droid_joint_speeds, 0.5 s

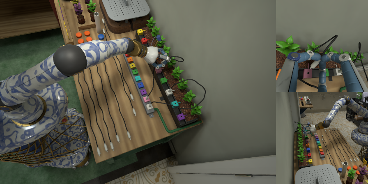R joints 15 51 38 90 55 -47 30, 784 15 177, 85 -29 -44, -33 -94 -2, 1, tips 0 -13 132, 3 3 132, -7 5 132. Torso joints 505. Base. Camera 379 -404 929, 23 36 -90, 93 -35 9

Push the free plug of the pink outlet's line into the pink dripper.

[0.01, 0.12, -0.07, 0.08, -0.44, -0.04, 0.20, 0.96, 0.000, -0.011, 0.010, 0.010, 0.004, 0.019, -0.011, 0.006, 0.017, 0.000, 0.000, 0.000, 0.000]
